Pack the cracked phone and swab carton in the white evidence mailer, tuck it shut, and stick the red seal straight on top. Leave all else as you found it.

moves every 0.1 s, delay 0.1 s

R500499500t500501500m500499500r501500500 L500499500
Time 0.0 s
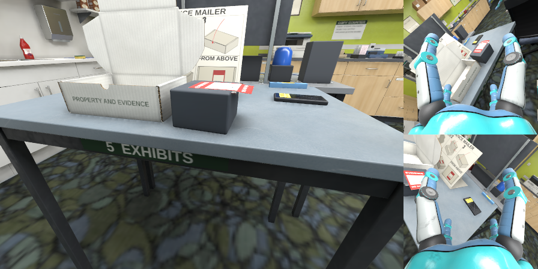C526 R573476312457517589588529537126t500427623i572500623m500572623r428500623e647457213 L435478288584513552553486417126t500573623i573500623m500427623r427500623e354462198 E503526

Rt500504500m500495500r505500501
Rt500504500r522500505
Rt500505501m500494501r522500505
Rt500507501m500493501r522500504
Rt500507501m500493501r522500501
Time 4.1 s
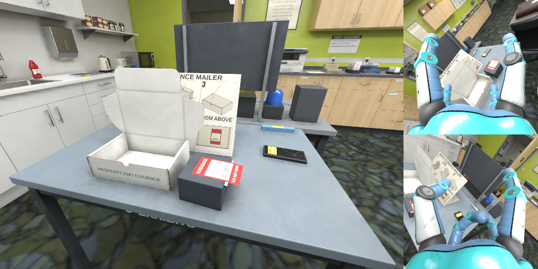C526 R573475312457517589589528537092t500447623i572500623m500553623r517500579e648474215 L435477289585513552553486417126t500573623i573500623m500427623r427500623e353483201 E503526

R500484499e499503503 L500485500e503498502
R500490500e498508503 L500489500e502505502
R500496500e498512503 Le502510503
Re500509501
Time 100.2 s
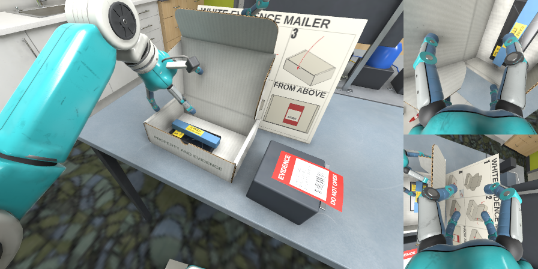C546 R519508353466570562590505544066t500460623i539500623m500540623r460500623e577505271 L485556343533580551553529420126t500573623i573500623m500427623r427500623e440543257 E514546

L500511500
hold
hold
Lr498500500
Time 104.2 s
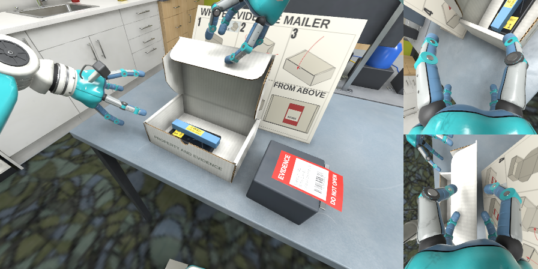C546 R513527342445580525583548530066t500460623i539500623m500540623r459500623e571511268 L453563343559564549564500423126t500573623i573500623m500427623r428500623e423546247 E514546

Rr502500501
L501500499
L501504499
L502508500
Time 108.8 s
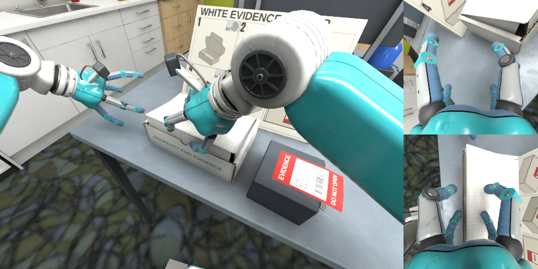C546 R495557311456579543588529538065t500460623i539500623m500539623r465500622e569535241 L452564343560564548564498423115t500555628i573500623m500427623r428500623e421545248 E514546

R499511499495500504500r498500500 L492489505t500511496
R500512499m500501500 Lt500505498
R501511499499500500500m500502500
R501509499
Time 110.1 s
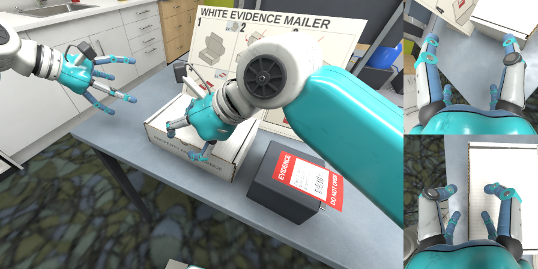C546 R495561310450580533585539534070t500460623i539500623m500543624r460500623e569536241 L448554345559564549563501423126t500572623i573500623m500427623r428500623e419544252 E514546

R544473496508504497500m500494499e534501491 L534473485517513517500
R560485495511505495500m500493499e544504478 L541489483521517522500
R566492493512505494500e547504470 L543498483521519524500
R568492493512505493500 L544499482521519525500
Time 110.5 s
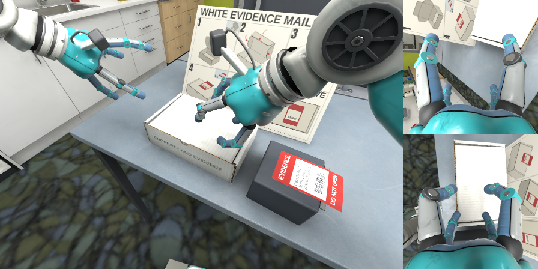C546 R509550309454578542588534534070t500460623i539500623m500543624r460500623e582536237 L459544341554566553549526417126t500572623i573500623m500427623r428500623e419544250 E514546

R568493493512505491500m500499499 L544499482520519526500
R567493494511505490500 L544499482519520526500
R567493493510506490500e541489467 L543498482518520527500
R567492493510506489500 L543499482517520527500
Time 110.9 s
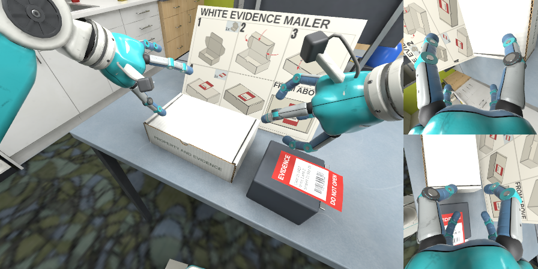C546 R538547307467574559593517532067t500460623i539500623m500540623r460500623e600535223 L478544334544567559508563423126t500572623i573500623m500427623r428500623e419544251 E514546

R567492492509506488500 L543498482515519528500
R566493492507506487500 L543499481514519529500
R564493492506506487500e528479468 L543499481513520529500
R559493492506506488500e524479471 L543499481512520529500
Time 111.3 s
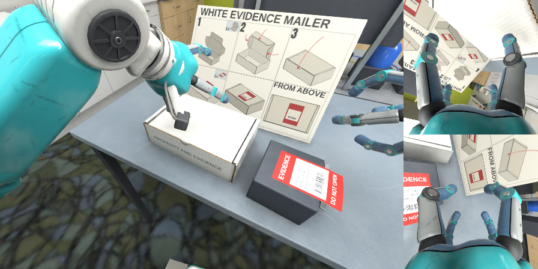C546 R571544304487569571597495523067t500460623i539500623m500540623r460500623e616529208 L499543325533568565453572449126t500572623i573500623m500427623r428500623e425542261 E514546

R545495494504505491500e516484478 L543498481510520530500
R529497495503503494500e509490486 L544498480509520530500
R515498498 L544498480508521530500
R504498499501501499500 L543499480507521531500
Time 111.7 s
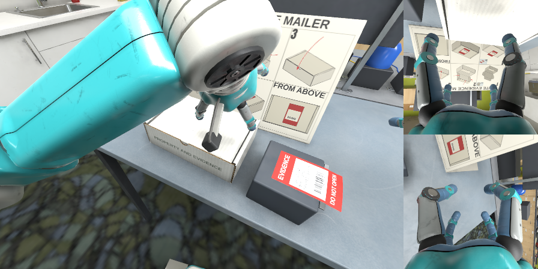C546 R591542301501565576597480516067t500460623i539500623m500540623r460500623e624521198 L517543317522569569414548480126t500572623i573500623m500427623r428500623e439535274 E514546

R500499499 L540498481505519529500
L537498481504517527500
L529498485503514521500
L519498490502509513500e522483505
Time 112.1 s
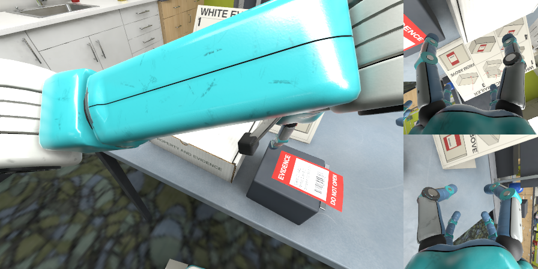C546 R592542301502564577597479515067t500460623i539500623m500540623r460500623e624521197 L533543310512570570401511507126t500572623i573500623m500427623r428500623e459525280 E514546

L509499495500504506500e510489505
hold
hold
L499499500500500500500
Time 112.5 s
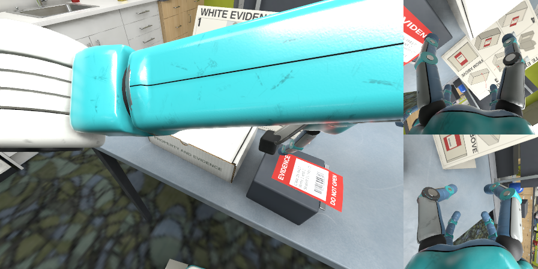C546 R592542301502564577597479515067t500460623i539500623m500540623r460500623e624521197 L540543306508570571402493518126t500572623i573500623m500427623r428500623e465521281 E514546

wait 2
R500498499
hold
R500498498
hold
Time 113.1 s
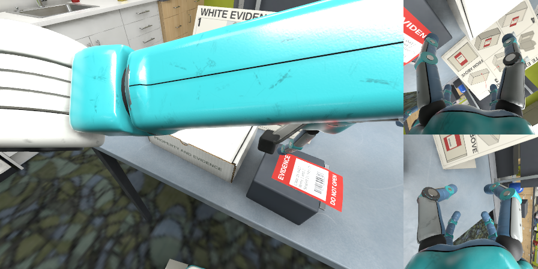C546 R592542301502564577597479515067t500460623i539500623m500540623r460500623e624521197 L539543306508570571402493518126t500572623i573500623m500427623r428500623e465521281 E514546

hold
R500499500
Lt500502498i496500500m500504500r505500500
Lt500502499i486500504m500519505r521500505
Lt500502499i485500504m500522505r522500505
Li485500503m500522504r522500503
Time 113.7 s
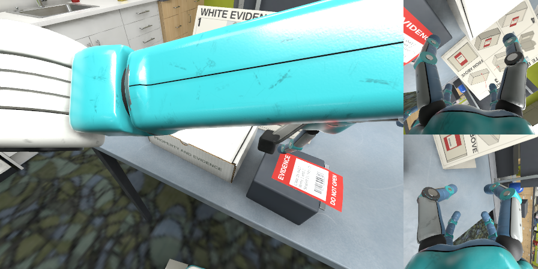C546 R592542301502564577597479515067t500460623i539500623m500540623r460500623e624521197 L539544306508570571402493518126t500573623i570500623m500430624r431500624e465521281 E514546

Li490500501m500522501r522500501
Li492500500m500522500r522500499
Li493500499m500518498r521500497
Li493500499m500514497r521500496
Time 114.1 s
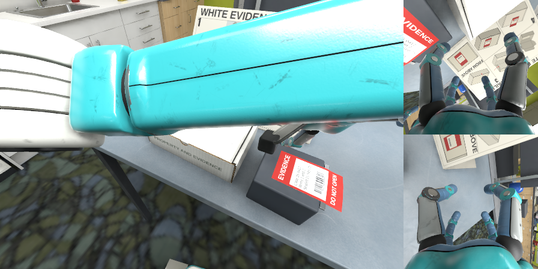C546 R592542301502564577597479515067t500460623i539500623m500540623r460500623e624521197 L539544306508570571402493518101t500575622i554500627m500460628r461500628e465521281 E514546

Li494500499m500509497r520500494
Li494500498m500507496r519500492
Li494500498r518500492
Lt500501500i494500498r516500492
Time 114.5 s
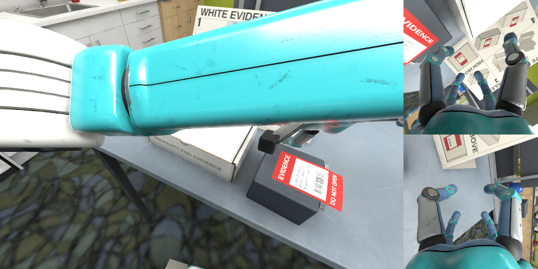C546 R592542301502564577597479515067t500460623i539500623m500540623r460500623e624521197 L539544306508570571402493518087t500575622i546500625m500474625r485500622e465521281 E514546

Lm500501500r514500493
Rt500481500i519500500m500517500r512500501 Li498500499r512500493
Rt500488502i514500501m500513501r509500503
Rt500489502i513500501m500511501r520500495
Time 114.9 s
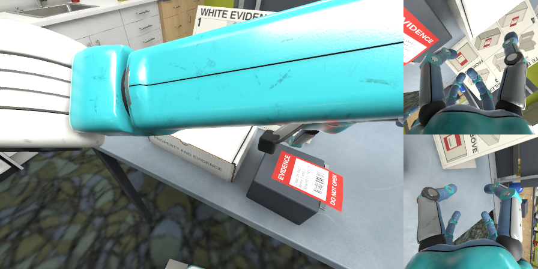C546 R592542301502564577597479515067t500460623i540500623m500540623r461500623e624521197 L539544306508570571402493518086t500576622i540500624m500477623r501500614e465521281 E514546

Rt500493501i508500500m500507501r520500494 Lr502500499
Rt500492501i508500501m500507501r519500493
Rt500491500i507500500m500507501r518500491
Rt500491499i507500500m500507500r517500490
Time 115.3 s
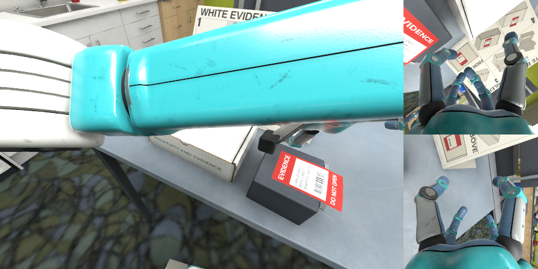C546 R592542301502564577597479515102t500442625i558500625m500557625r484500619e624521197 L539544306508570571402493518086t500576622i540500623m500477623r507500611e465521281 E514546

Rt500490498i507500499m500507499r516500488
Rt500491498i507500499m500507499r514500487
Rt500493498i507500499m500507499r513500486
Ri506500499m500506500r512500486
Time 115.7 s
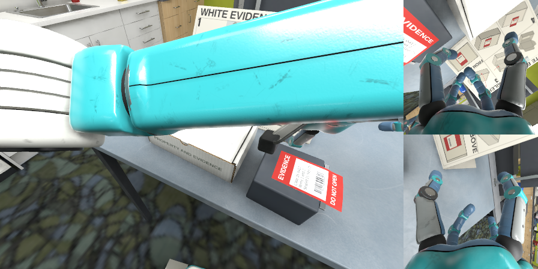C546 R592542301502564577597479515122t500430624i566500624m500565624r503500607e624521197 L539544306508570571402493518086t500576622i540500623m500477623r507500611e465521281 E514546

Ri504500499m500505499r510500485
Rr508500485
Rr505500488 L500498499e500496505
Rr502500490 Le500489512
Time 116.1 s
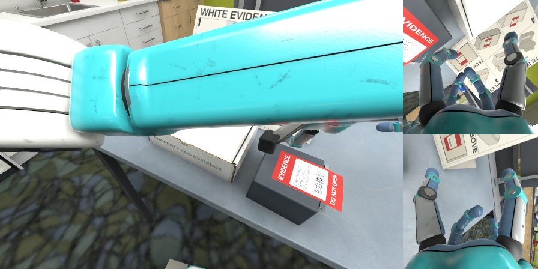C546 R592542301502564577597479515126t500426623i572500623m500572623r515500590e624521197 L539544306508570571402493518086t500576622i540500623m500477623r507500611e465521281 E514546

Rm500501500r500500493 Le501483518
L500499500e501481519
L500498500e501483515
Le500491507
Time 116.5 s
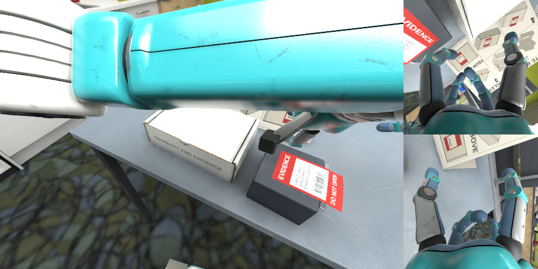C546 R592542301502564577597479515126t500426623i572500623m500573623r517500579e624521197 L539543306508570571402493518086t500576622i540500623m500477623r507500611e466514288 E514546

hold
hold
hold
B499500497
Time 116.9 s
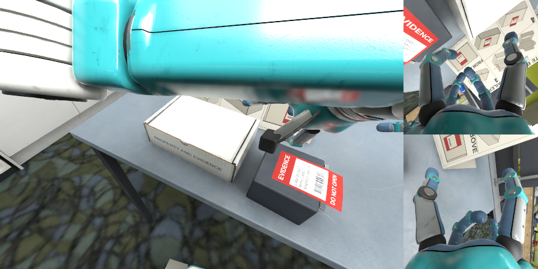C546 R592542301502564577597479515126t500426623i572500623m500573623r517500579e624521197 L540543306508570571402493518086t500576622i540500623m500477623r507500611e466512290 E514546

B496500486
L500499499 B491500468
R500498496 L500498497 B486500451
L501498496 B482499439
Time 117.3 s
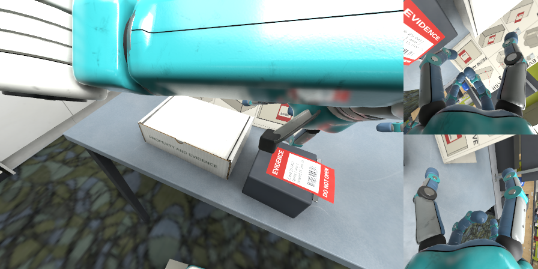C546 R592542301502564577597479515126t500426623i572500623m500573623r517500579e625521199 L540544306508571570402493518086t500576622i540500623m500477623r507500611e465512289 E514546

B480497431
R501499500 L501499501500501500500 B481497426
L500499500 B484495427
B487494440
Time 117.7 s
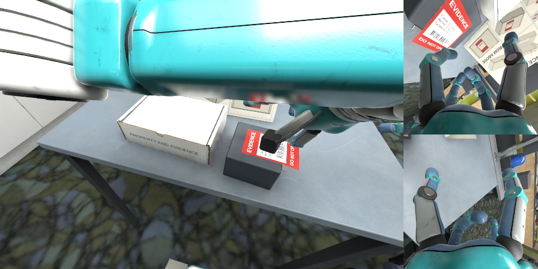C546 R593542300502564577597479515126t500426623i572500623m500573623r517500579e625521200 L540543306509570571402493519086t500576622i540500623m500477623r507500611e465512290 E514546

B492492458
R499499501 L499499501
R500500503
R499499503 L498499502500499500500
